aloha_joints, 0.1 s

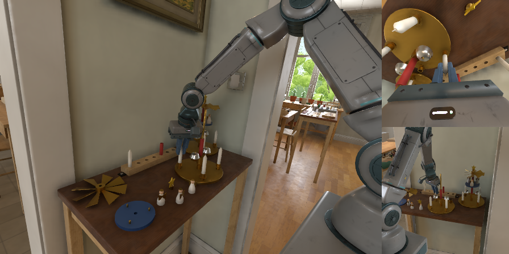R joints 11 35 26 109 -45 33 67, 596 60 86, 26 -9 -96, 35 94 0, 12. Torso joints 536. Base. Camera 103 500 369, 69 -67 -27, -67 -73 9
[0.190, 0.608, 0.462, 1.898, -0.790, 0.571, 1.173, 0.11, 0.536, 0.000, 0.000, 0.000]

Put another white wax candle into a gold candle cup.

[0.189, 0.609, 0.460, 1.899, -0.792, 0.569, 1.175, 0.21, 0.536, 0.000, 0.000, 0.000]
